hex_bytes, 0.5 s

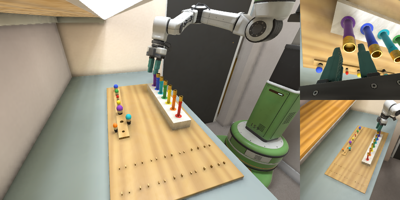R 18 236 709, -17 97 -18, 72 0 -69, 31. Camera 1293, 1 51 86, 100 -1 0

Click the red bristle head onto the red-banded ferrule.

3906FBA617F67F17FEB36
